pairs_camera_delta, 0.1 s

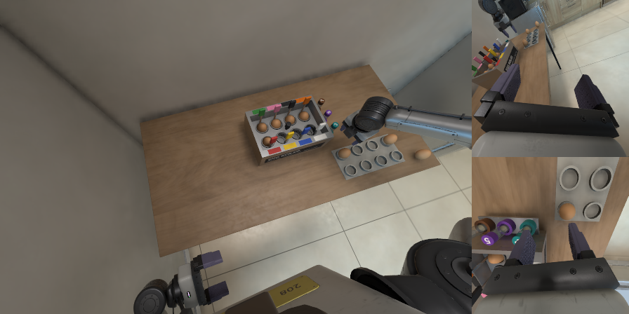R 437 -87 709, 22 22 95, 48 83 -30, 58. L -43 318 512, 94 -20 26, 15 96 23, 94. Base. Camera 785, 0 -34 -94

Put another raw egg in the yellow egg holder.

R: position x=+28 y=+34 z=+22 rotation rx=+0.0 ry=+3.6 rz=+9.9 | L: position x=+0 y=+0 z=+0 | base forward=+0 left=+0 turn_left=+0.0
